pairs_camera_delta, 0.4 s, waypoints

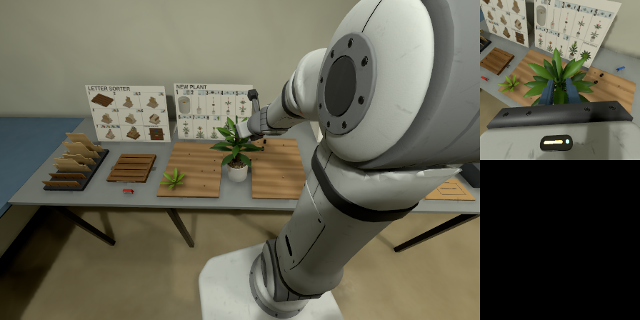R 6 -113 690, -36 -5 93, 87 -37 32, 23. Base. Camera 739, 0 -66 -75

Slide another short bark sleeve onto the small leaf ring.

position x=+81 y=-28 z=+0 rotation rx=+2.2 ry=-3.2 rz=-1.4 | base forward=+0 left=+0 turn_left=+0.0
